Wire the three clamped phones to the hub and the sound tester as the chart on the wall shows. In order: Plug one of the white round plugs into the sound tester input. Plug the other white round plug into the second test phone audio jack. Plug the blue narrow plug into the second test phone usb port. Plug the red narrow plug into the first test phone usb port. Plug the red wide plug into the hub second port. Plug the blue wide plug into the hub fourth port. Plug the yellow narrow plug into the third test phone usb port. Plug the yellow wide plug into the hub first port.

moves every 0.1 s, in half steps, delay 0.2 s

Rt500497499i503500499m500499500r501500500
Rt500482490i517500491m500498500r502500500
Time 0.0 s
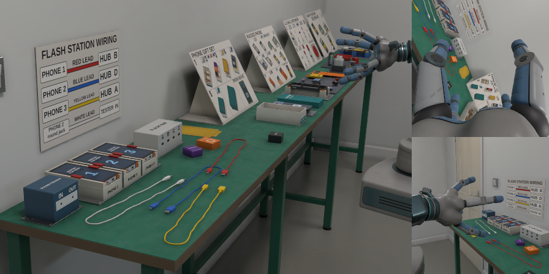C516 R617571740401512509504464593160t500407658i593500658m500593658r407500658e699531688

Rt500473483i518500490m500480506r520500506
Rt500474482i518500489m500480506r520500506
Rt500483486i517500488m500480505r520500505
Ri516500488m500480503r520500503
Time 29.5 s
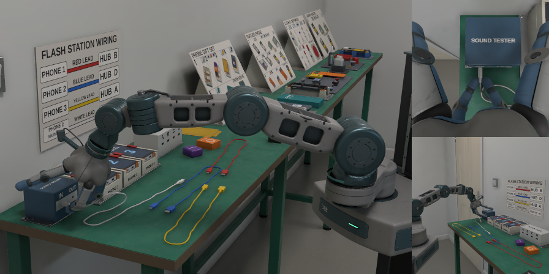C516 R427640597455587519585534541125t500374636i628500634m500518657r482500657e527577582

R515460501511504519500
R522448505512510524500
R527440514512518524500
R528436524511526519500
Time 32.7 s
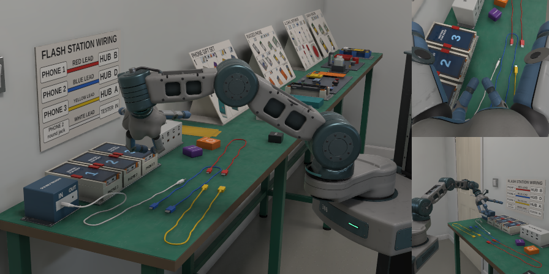C516 R471620651510576564561546435125t500374636i628500634m500518658r482500657e521564593

R541554530497536501500e484522532
R537556528497532501500e487524529
R531552523496522500500e494534521
R522544518497514501500e498540513
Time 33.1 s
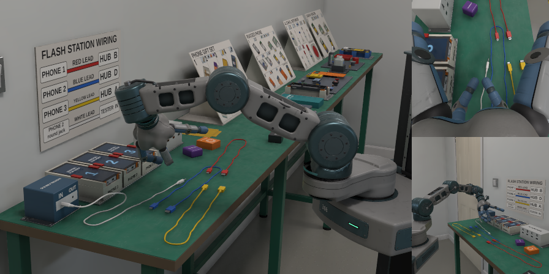C516 R481631657526578557541545421125t500374636i628500634m500518658r482500657e518569599

R513532509499508502500e500532504
R507518504e500520500
R502506501500500500500
R500502500
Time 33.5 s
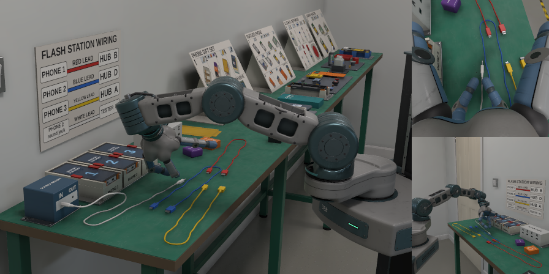C516 R486641661532579552531543415125t500374636i628500634m500518658r482500657e517576602

hold
hold
hold
hold
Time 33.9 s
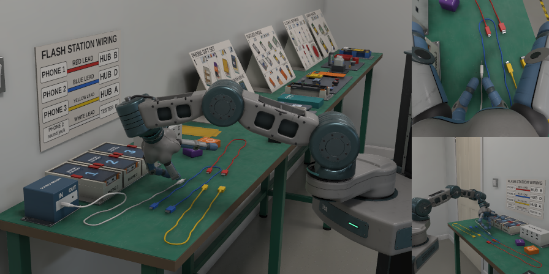C516 R486642661532579552531543415125t500374636i628500634m500518658r482500657e517578602

R502504501
R504510505
R509520509
R511526513501502498500
R511528510
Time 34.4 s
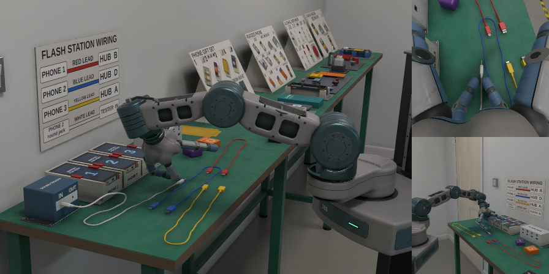C516 R487644662532579552531543415125t500374636i628500634m500518658r482500657e518579602

R506524505
R504516502
R500512500500498500500m500502501r499500502
Rm500505502r496500503
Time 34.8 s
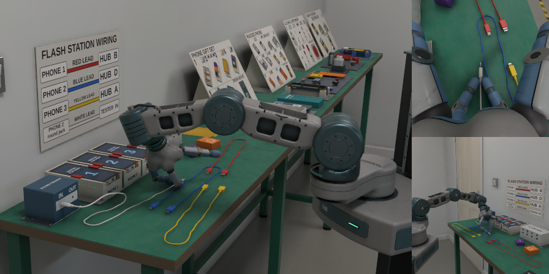C516 R489648663533579552530544415123t500374636i628500634m500516657r484500656e518583602

Rm500509504r494500504
R502508501m500513505r490500505
Rm500517506r487500506
Rm500519506r484500506
Rm500483490r517500490
hold
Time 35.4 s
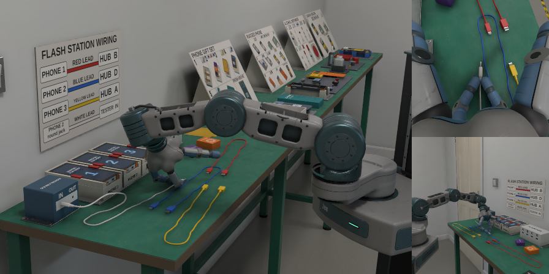C516 R488648663532579553531544416122t500374636i628500634m500515656r486500656e518584602

hold
Rm500490495r509501495
Rr509501495
Rr509501495
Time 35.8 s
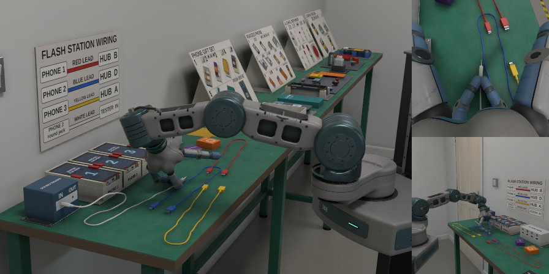C516 R489649663533579553531544416117t500374636i628500634m500510653r491500653e518584602

Rr509501495
Rr509501495
Rr508501495
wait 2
R501502503496500503500
R501502503490500506500
R503502504484500510500
R503500504478500511500
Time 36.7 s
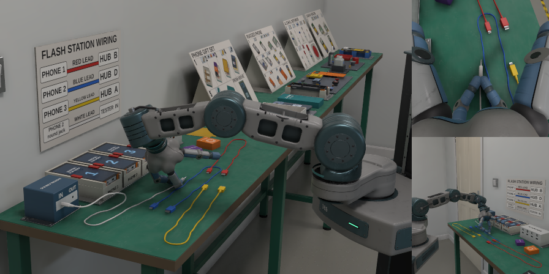C516 R489649663532579552531543415117t500374636i628500634m500509653r491500654e519584602

R501498503480498512500
R501494503486494509500
R500484500493484505500
R501476498496476503500
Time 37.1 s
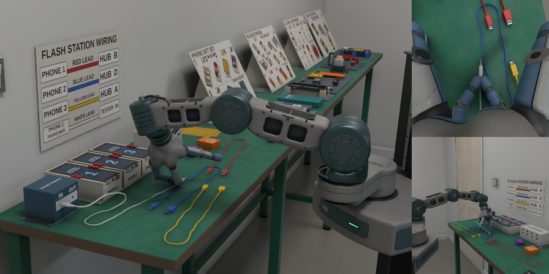C516 R489649664526587541528534410117t500374636i628500634m500509653r491500654e523583605

R500472496497468501500
R498472495500464500500
R498474495500462500500e543496482
R498474495499462502500
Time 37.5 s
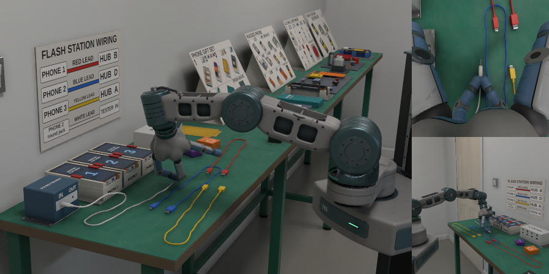C516 R489645663517590541541531414116t500374636i628500634m500509653r491500654e530581603

R496476494499462502500
R496476491499462502500
R495480488498464499500
R492480489498464499500
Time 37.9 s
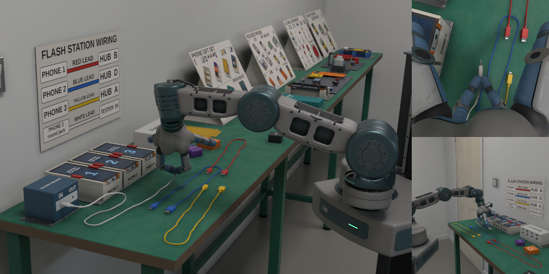C516 R488640662505590544563531429116t500374636i628500634m500509653r491500654e539580600

R490482488498464499500
R489482486499462502500
R488484485499462502500
R488488485498462499500
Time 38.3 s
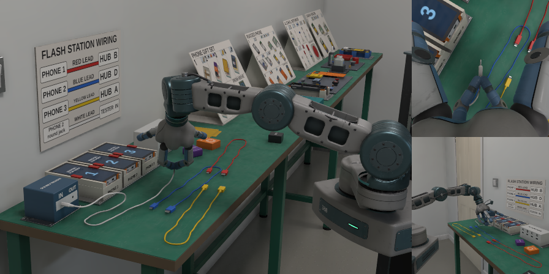C516 R486636660494590542580530448116t500374636i628500634m500509653r491500654e547578599

R485492486498462499500
R483496485497464501500
R483498485497464501500
R482500486498462499500
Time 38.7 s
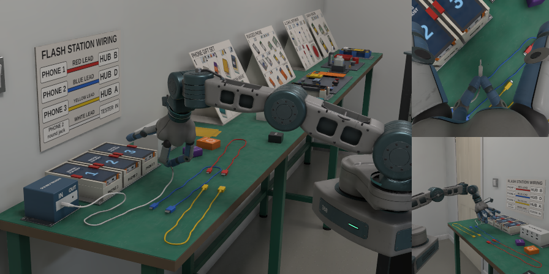C516 R482633656482591538592529475116t500374636i628500634m500509653r491500654e555579600

R480502487498462499500
R479504489497462501500
R479508494497462501500
R479510494498462499500
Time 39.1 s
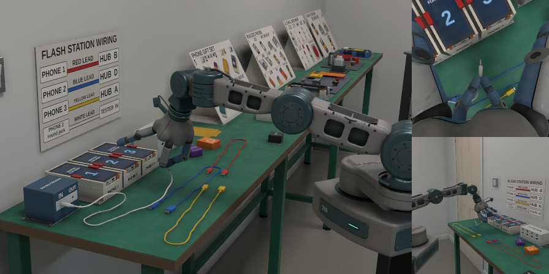C516 R478633653473591530596528500117t500374636i628500634m500509654r491500654e559582603

R479510498498462499500e504508527
R478512500498464499500e500502527
R479512502497470501500
R479514502499478502500
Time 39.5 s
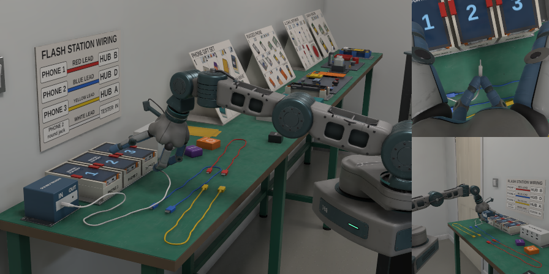C516 R474635651468592523593527523117t500374636i628500634m500509654r491500654e559585606

R482512504499486502500
R489508503
R495504502
hold
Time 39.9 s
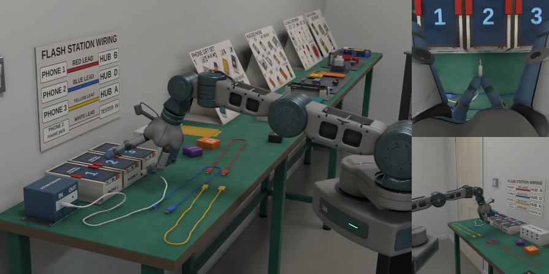C516 R470637652465592517588527539117t500374636i628500634m500509654r491500654e557586610

hold
R492500503498500499500
R484500505
R475500510497502496500
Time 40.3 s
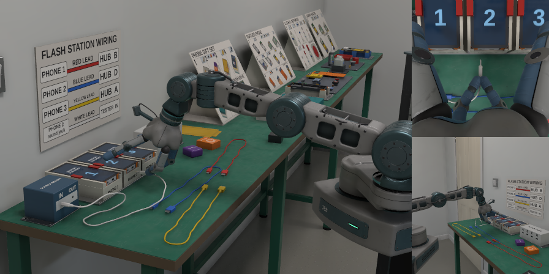C516 R469638652464592516588527539117t500374636i628500634m500509654r491500654e557586610

R471500512
R474500511499500497500
R480502508
R488500505
